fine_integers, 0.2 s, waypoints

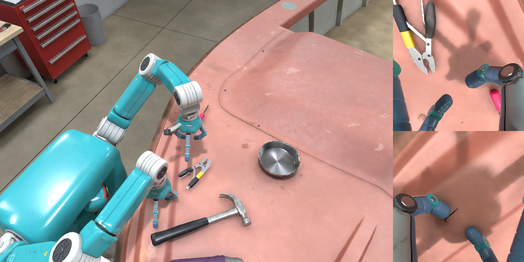R 370 93 1313, 0 1 -100, 94 35 0, 28, tips 0 -21 111, 96 0 108, 0 21 111, -97 0 108. L 381 302 1406, 1 -1 -100, -94 -34 -1, 26, tips 0 19 111, 95 0 110, 0 -19 111, -92 0 112. Camera 641 -200 2170, -26 56 -79, 91 42 0
36955,9307,131297,-17888,-25816,-88,2838,0,-2118,11137,9623,0,10839,0,2060,11099,-9653,0,10818,38101,30235,140600,-25745,17974,-190,2553,0,1949,11108,9480,0,10987,0,-1944,11140,-9217,0,11208

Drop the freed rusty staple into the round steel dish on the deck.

36972,9271,132464,-17881,-25816,-90,2887,0,-2111,11137,9682,0,10788,0,2056,11071,-9667,0,10783,38101,30234,140596,-25744,17975,-190,2584,0,1949,11042,9651,0,10814,0,-1921,11154,-9592,0,10850
